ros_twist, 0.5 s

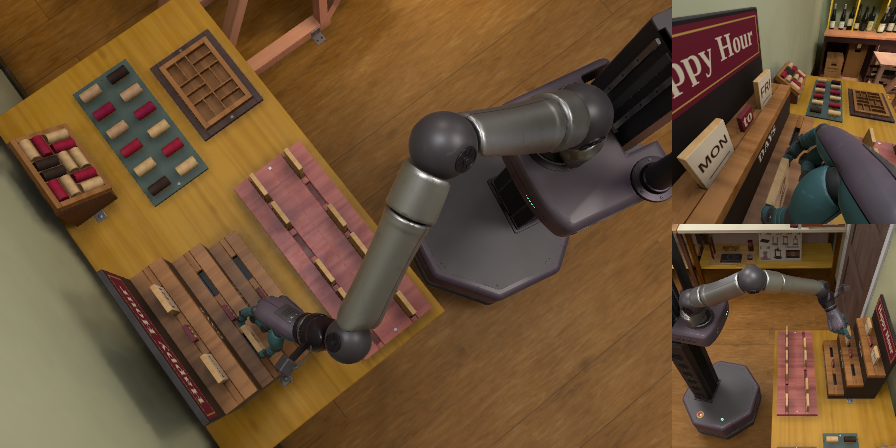R 750 92 205, 57 12 -81, 21 -98 0, 35, tips 15 12 124, 15 80 125, 6 45 62, -10 42 56, -22 42 51. Base. Camera 626 193 1465, -8 -18 -98, -90 43 0

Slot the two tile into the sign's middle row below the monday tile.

twist: {linear: {x: 0.006, y: 0.005, z: -0.004}, angular: {x: 0.00, y: 0.00, z: 0.00}}
gripper: {position: 0.020}
thumb: {thumb_x: 0.000, thumb_y: 0.000, thumb_z: 0.000}
index: {index_x: 0.000, index_y: 0.000, index_z: 0.000}
middle: {middle_x: 0.000, middle_y: 0.000, middle_z: 0.000}
ring: {ring_x: 0.000, ring_y: 0.000, ring_z: 0.000}
little: {little_x: 0.000, little_y: 0.000, little_z: 0.000}
cmd_vel: {linear: {x: 0.000, y: 0.000}, angular: {z: 0.000}}
